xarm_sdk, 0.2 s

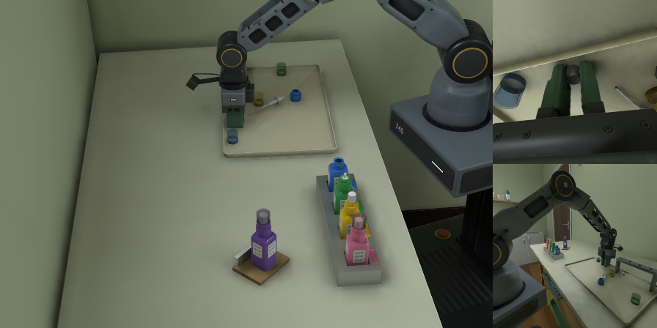R 546 -195 18, -1 0 -100, -41 -91 1, 15. Base. Camera 1086 1373 1082, -27 -76 -58, -93 36 -3
arm.set_servo_cartesian([546.0, -195.1, 18.3, 179.7, 0.3, -24.0])
arm.set_gripper_position(136)
base.move(0.0, 0.0, 0.0)

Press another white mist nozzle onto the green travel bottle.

arm.set_servo_cartesian([546.1, -195.1, 18.5, 179.7, 0.3, -23.9])
arm.set_gripper_position(2)
